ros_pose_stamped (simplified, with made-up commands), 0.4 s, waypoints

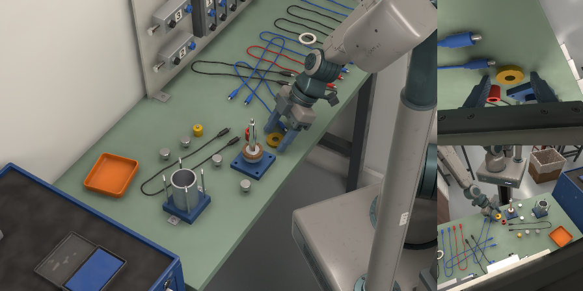R 448 137 17, -2 54 -84, -100 -4 0, 64. Base. Camera -678 629 1336, 65 -20 -74, -34 -94 -5
pose: {position: {x: 0.4481, y: 0.1372, z: 0.0172}, orientation: {x: -0.691, y: 0.667, z: 0.203, w: 0.192}}
gripper: {position: 0.0641}
base: {forward: 0.0000, left: 0.0000, turn_left: 0.000}

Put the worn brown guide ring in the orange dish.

pose: {position: {x: 0.4322, y: 0.1651, z: 0.0664}, orientation: {x: -0.692, y: 0.667, z: 0.202, w: 0.188}}
base: {forward: 0.0001, left: 0.0000, turn_left: -0.001}
